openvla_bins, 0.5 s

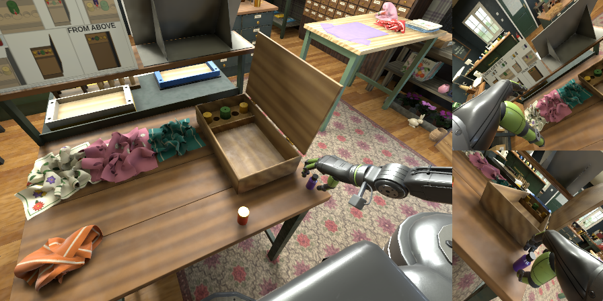R 283 96 677, -16 49 86, -61 -73 30, 43, tips 15 18 124, 24 76 126, 6 76 125, -10 40 66, -21 40 59. L -271 -250 289, -1 67 74, 42 68 -60, 96, tips 15 12 123, 21 -106 124, 4 -106 125, -13 -107 122, -28 -104 102. Base. Head -25 48. Camera 607, 1 -67 -74

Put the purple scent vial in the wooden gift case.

128 129 129 128 128 128 87 128 131 128 128 123 127 128 124 128 128 128 128 128 128 128 128 128 128 128 128 128 255 128 128 128 128 128 128 128 128 128 128 128 128 128 128 128 128 128 128 128 128
